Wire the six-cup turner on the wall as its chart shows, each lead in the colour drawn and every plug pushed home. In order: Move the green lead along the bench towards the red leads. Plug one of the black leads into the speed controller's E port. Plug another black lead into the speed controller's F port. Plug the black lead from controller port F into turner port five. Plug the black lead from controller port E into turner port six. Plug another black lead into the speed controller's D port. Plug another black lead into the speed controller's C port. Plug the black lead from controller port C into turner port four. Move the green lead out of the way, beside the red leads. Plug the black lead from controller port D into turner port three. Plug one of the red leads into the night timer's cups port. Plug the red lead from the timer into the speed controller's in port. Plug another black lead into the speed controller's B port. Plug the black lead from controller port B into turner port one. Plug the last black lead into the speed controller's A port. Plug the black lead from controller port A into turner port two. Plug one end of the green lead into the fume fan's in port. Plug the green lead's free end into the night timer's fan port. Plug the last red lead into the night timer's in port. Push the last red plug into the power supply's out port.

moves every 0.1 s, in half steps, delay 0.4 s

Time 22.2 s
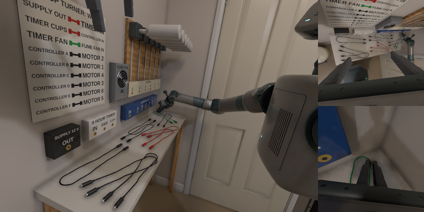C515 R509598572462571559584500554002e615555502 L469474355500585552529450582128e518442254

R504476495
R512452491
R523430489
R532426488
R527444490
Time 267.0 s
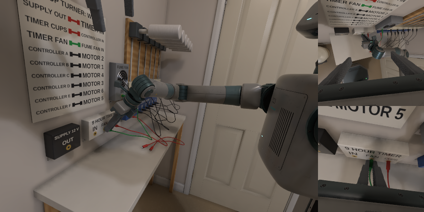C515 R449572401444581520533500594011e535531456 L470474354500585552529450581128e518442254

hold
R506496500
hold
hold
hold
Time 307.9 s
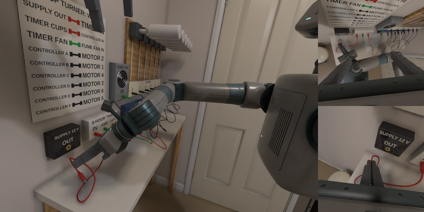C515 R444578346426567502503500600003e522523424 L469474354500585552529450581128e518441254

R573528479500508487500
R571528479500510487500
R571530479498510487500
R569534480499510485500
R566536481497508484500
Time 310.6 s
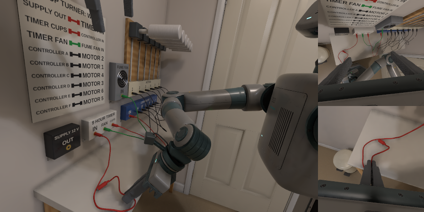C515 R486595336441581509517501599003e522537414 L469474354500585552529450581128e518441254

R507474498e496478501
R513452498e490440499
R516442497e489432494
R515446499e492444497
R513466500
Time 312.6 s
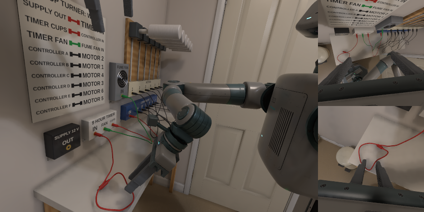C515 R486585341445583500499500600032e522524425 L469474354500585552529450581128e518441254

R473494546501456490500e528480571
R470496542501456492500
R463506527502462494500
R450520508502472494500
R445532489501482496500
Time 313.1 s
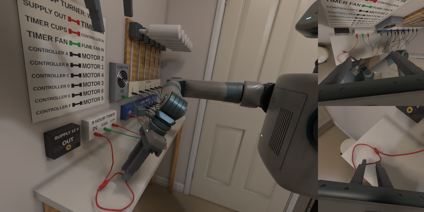C515 R480585349453587486471500596032e526521440 L469474354500585552529450581128e518441254

R443538475
R454536475
R465526479
R481516489
R491506495
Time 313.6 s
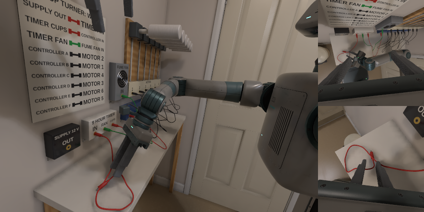C515 R471588352461589477450501587032e529520446 L469474354500585552529450581128e518441253

hold
hold
hold
R500496500494494511493
R499496502488486521500
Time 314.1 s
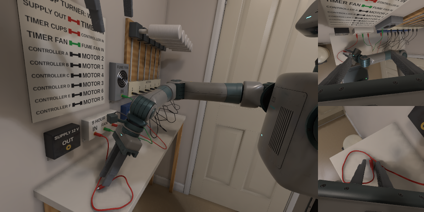C515 R464593348461589477449501586032e527524440 L469474354500585552529450581128e518441253

R499496504483480530500
R499496504479476531500
R499500504479476531500
R499506502480478527500
R501520503485484518500
R502530501e519538519
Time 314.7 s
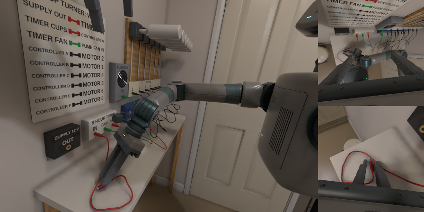C515 R464593348455584470444500583025e529528446 L469474354500585552529450581128e518441253

R502526501494496504500e508522507
Re502510501
hold
R504498501500500500500
hold
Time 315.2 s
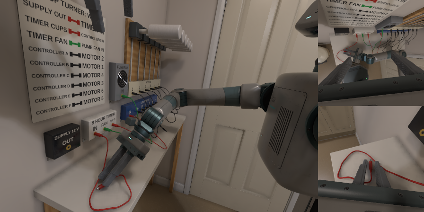C515 R463596349447571453433500574025e536539456 L469474354500585552529450581128e518441253

R502498501500500500475
R502498501
hold
hold
hold
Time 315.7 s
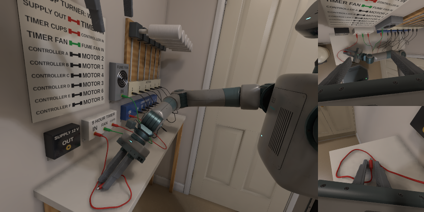C515 R463597349447570452433500574019e536539456 L469474354500585552529450581128e518441254

hold
R511478510500508500500
R517458517500514500500
R517440517500522500500
R511436510500528500500
R505442504500526500500
R502452501500522500500
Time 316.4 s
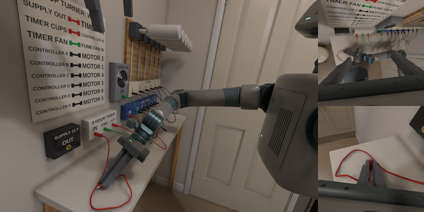C515 R464595350446570454435500576011e537539457 L469474354500585552529450581128e518441254

R499470502500514500500
R502484501
hold
hold
hold
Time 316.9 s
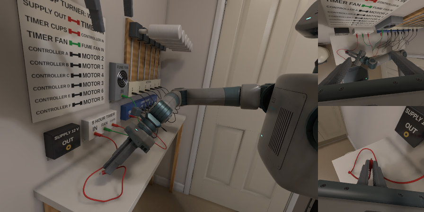C515 R465584351439570463449500586011e535536455 L469474354500585552529450581128e518441254

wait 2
R501474503500508500500e493480495
R503450503502516501500
R501430503501530503500
R501424504502544501500
R497428503499556502500
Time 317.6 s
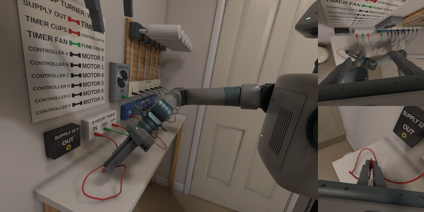C515 R465584351439571464450500587011e535536455 L469474354500585552529450581128e518441254

R487436506499562502500e459464418
R468458506499566502500
R449478507500566500500
R438494508502564501500
R433500508501560503500
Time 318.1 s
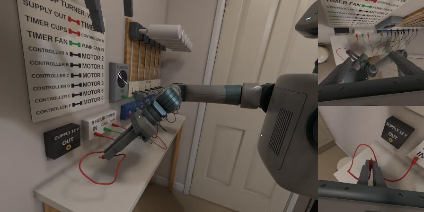C515 R465570351431570482475500597011e530529448 L469474354500585552529450581128e518441254

R432510512501552503500e478480407
R431518516499540502500e484476426
R433520521499526502500e492482457
R441520522
R462514516
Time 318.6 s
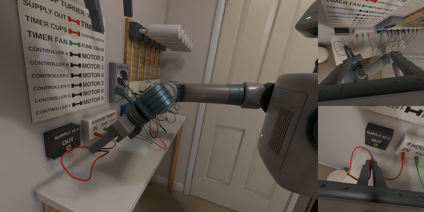C515 R453567353430570514520500598011e523526427 L469474354500585552529450581128e518441254

hold
hold
hold
R502498501
hold
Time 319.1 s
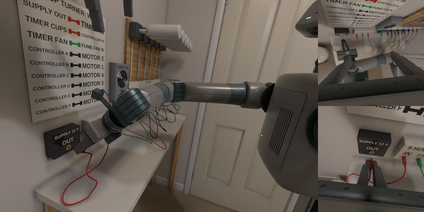C515 R441571356433570525535500594011e521523417 L469474354500585552529450581128e518441254

R497498503
R487498506502500501500
R480498510
R478498509
R478498509499500502500
R477498511
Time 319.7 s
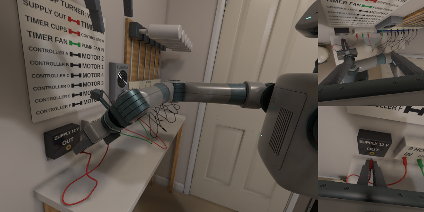C515 R440571356433570525535500594011e521523417 L469474354500585552529450581128e518441254

R474496512
R470496513
R470498513
R474498512
R489498507
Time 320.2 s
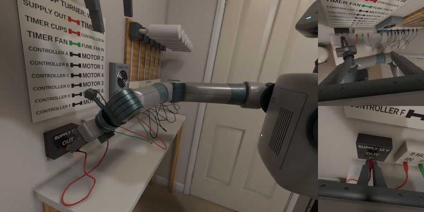C515 R435572358433569525535500594011e520523416 L469474354500585552529450581128e518441254

R501498503
R506498500
hold
R506496500
hold
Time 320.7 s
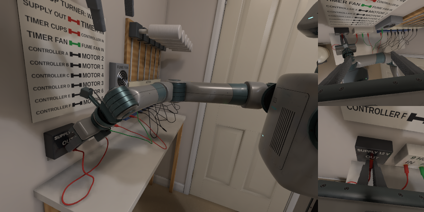C515 R433572358434571525535499594011e520523415 L470474354500585552529450581128e518441254

hold
hold
R504498501
R502498501500500500512
hold
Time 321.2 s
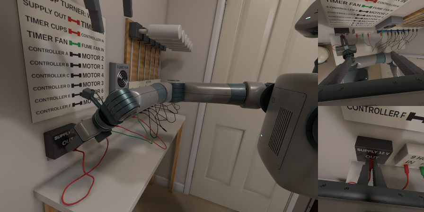C515 R433572358432569525535500594011e520523416 L469474354500585552529450581128e518441254

R504494499
R529476491
R557452482
R584434473
R599426467501500503537e499450502 Le496502505
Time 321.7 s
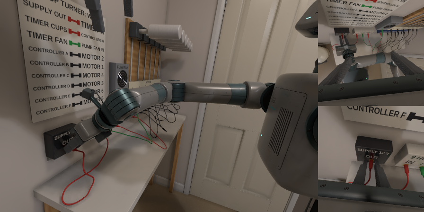C515 R433572358432569525535500594023e520523416 L469474354500585552529450581128e518441254

R609430462502500505500e500426494
R613436462502502505500e502398482
R618442461502502505500e506390472
R618444461502502505500e511380464
R613450464504500506500e517380453
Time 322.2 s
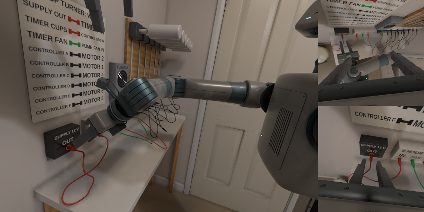C515 R447561353432569525534500594050e520518417 L469474354500585552529450581128e518441254

R601456468504500506500e522382450
R583464475e525396454
R567472479501502503500e520428462
R542482489
hold
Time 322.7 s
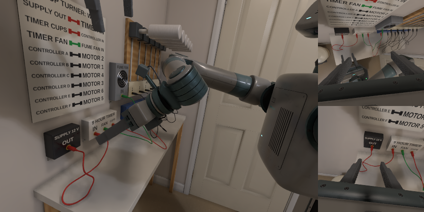C515 R470550345428564526534500594060e522495412 L469474354500585552529450581128e519441254

hold
hold
hold
hold
hold
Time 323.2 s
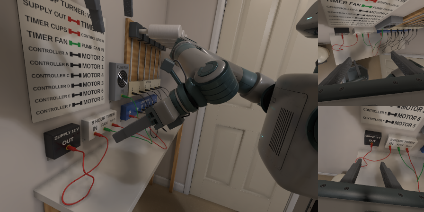C515 R480546342427563527535500594060e525481405 L469474354500585552529450581128e518441254

hold
hold
hold
hold
hold
hold
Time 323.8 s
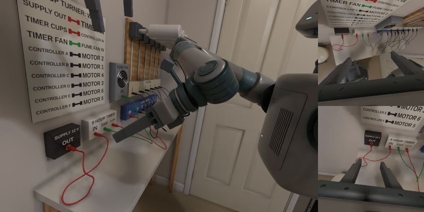C515 R480545342427563527535500594060e526481405 L469474354500585552529450581128e519441254

hold
hold
hold
hold
hold
